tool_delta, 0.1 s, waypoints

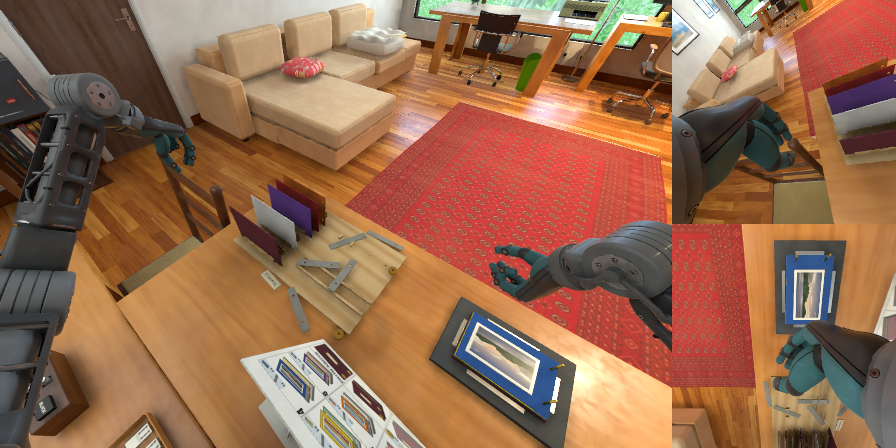R 334 433 288, -23 47 85, 13 88 -46, 21, tips 15 29 124, 24 65 126, 6 65 125, -10 41 66. L -397 387 550, -1 100 -6, -34 -6 -94, 20, tips 15 -29 124, 24 -64 125, 6 -65 125, -10 -40 66. Base. Camera 667, 0 75 66, 100 0 0

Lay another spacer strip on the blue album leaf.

R490472512498511525500t500500500i500500500m500500500r500500499 L500500501500500500501t500500500i500500500m500500500r500500499 B500500500
